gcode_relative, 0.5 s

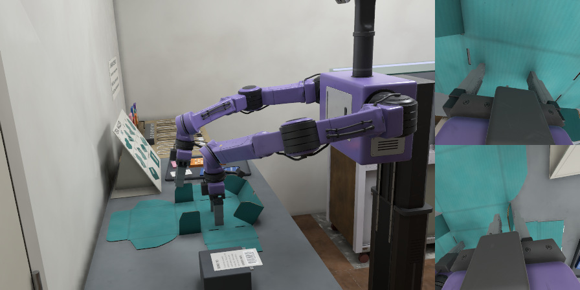R 663 -121 86, 23 5 -97, 2 -100 -5, 30. L 553 32 15, 0 0 -100, -1 -100 0, 94. Base. Camera 701 1282 624, -12 -95 -28, -99 15 -6

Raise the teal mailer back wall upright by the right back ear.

T1 G91 G1 X-0.2 Y-0.7 Z-10.9 A-0.4 B0.1 C0.0 S5.3
